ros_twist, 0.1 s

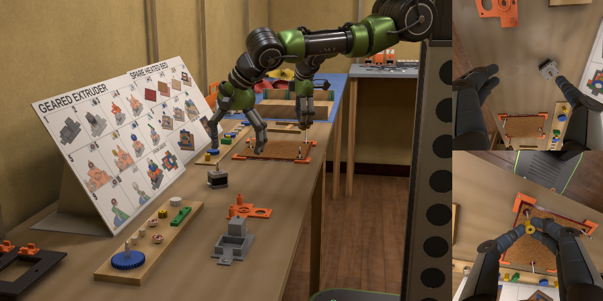R 265 -106 72, -2 6 -100, -44 89 6, 6, tips 0 -11 145, 12 13 146, -12 11 146. L 368 328 117, 0 0 -100, 99 -14 0, 94, tips 0 56 146, 12 -54 147, -12 -55 147. Base. Camera 80 1456 444, 26 -92 -28, -96 -26 -2

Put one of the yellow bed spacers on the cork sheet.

right_twist: {linear: {x: -0.015, y: -0.010, z: -0.007}, angular: {x: 0.00, y: 0.00, z: 0.00}}
right_gripper: {position: 0.000}
right_thumb: {thumb_x: 0.000, thumb_y: 0.000, thumb_z: 0.000}
right_index: {index_x: 0.000, index_y: 0.000, index_z: 0.000}
right_middle: {middle_x: 0.000, middle_y: 0.000, middle_z: 0.000}
left_twist: {linear: {x: 0.000, y: 0.000, z: 0.000}, angular: {x: 0.00, y: 0.00, z: 0.00}}
left_gripper: {position: 0.094}
left_thumb: {thumb_x: 0.000, thumb_y: 0.000, thumb_z: 0.000}
left_index: {index_x: 0.000, index_y: 0.000, index_z: 0.000}
left_middle: {middle_x: 0.000, middle_y: 0.000, middle_z: 0.000}
cmd_vel: {linear: {x: 0.000, y: 0.000}, angular: {z: 0.00}}
